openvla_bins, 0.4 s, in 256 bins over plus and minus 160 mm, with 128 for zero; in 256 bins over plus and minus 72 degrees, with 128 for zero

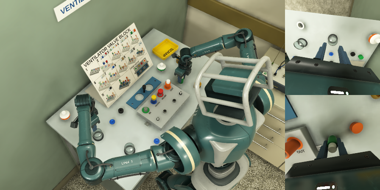R 234 -97 1619, 0 57 82, 63 -64 44, 29. L -247 149 1301, 0 58 81, -69 -59 42, 39. Base. Camera 1299, -1 -58 -82

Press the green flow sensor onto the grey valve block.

130 125 120 128 128 128 43 128 128 128 128 128 128 90 128 128 128
